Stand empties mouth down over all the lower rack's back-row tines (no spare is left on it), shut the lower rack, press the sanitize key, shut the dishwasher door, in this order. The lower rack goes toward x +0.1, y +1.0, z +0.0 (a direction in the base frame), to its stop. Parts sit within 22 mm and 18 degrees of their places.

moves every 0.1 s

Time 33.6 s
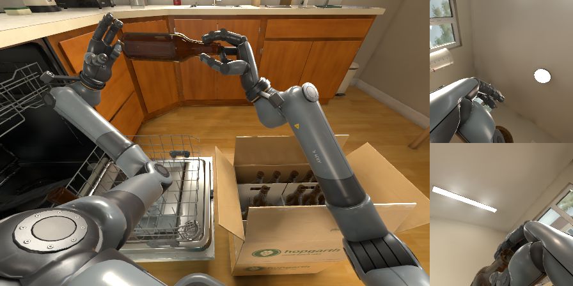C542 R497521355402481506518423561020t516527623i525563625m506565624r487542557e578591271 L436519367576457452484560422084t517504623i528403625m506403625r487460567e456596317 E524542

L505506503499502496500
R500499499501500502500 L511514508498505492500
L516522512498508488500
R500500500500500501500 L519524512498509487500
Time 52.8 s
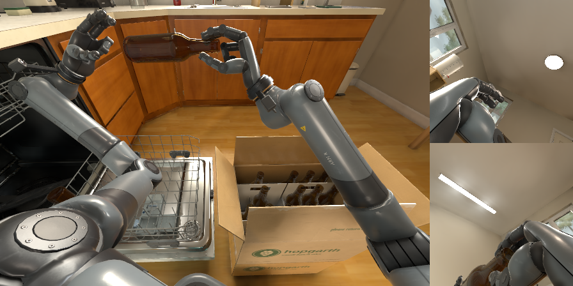C542 R497520355403491524520415549020t518528623i525567625m506563624r486542557e587586270 L433516364589473463485559421083t517504624i528404625m506403624r487460567e449594318 E524542

Rt503528489i499482493m500487494
L500500499
hold
hold
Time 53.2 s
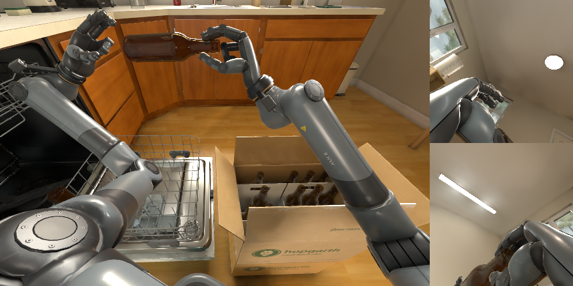C542 R497520355403491524520415549020t517528623i525567625m506563624r486542557e587586270 L433517364589473463485559421083t517504624i528404625m506403624r487460567e449594318 E524542

L504505504500503497500
L508512508499506493500
L513518512498508489500
L516522514498509487500
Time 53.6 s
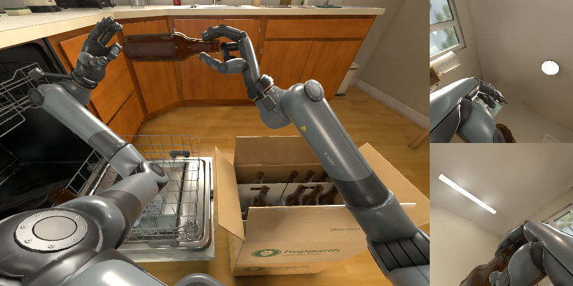C542 R497520355403491524520415549020t517528623i525567625m506563624r486542557e587586270 L436521367583464457485559421083t517504624i528404625m506403624r487460567e454596317 E524542

L517523515498510487500
L517521514498510487500
L520512506498508490500e516510490
L522501497499505493500t500498500i500502500m500503500e516511488
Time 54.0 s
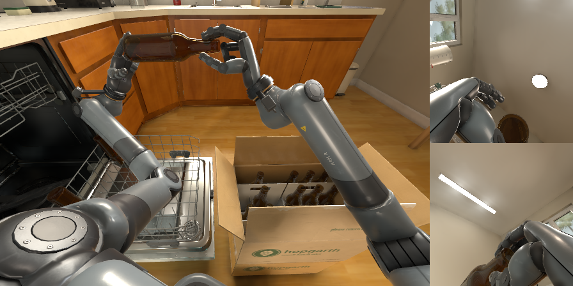C542 R497520355403491524520415549020t517528623i525567625m506563624r486542557e587586270 L443529372568449448485560421083t517504624i528404625m506403624r487460567e463599314 E524542

L522492489500503496500t500492500i499508500m500509500
L521486486t500496500i500500499m500501500
L517487487t500491501i500503500m500504500r500500499
L512490490t500499500m500502500r500499500
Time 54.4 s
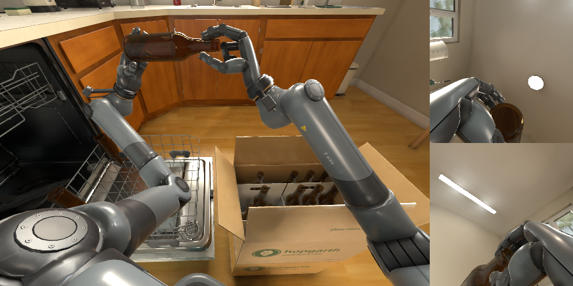C542 R497520355403491524520415549020t517528623i525567625m506563624r486542557e587586270 L452524367565446446485560422073t517497624i528407624m506407625r487460566e471601310 E524542

Rt502528490 L506494495t500497500i499506500m500505500r500500501
Lm500505500r500500501
Lt500498500i500504500
Lt500498500i500505500m500505500
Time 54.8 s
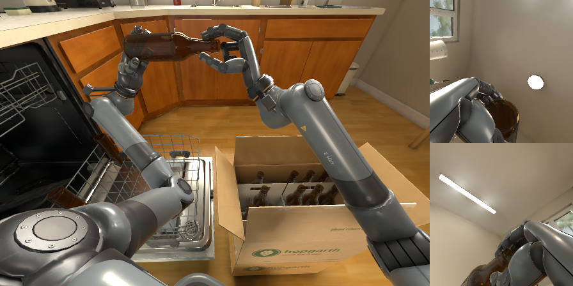C542 R497520355403491524520415549020t516528623i525566624m506563624r486542557e587586270 L454523366565446446485560422064t517494624i527413625m506413625r487460567e472601309 E524542

Lt500498500i499505500m500505500
Lt500498500i500505500m500505500
Lt500498500i500505500m500505500
L500500499t500497500i500505500m500505500
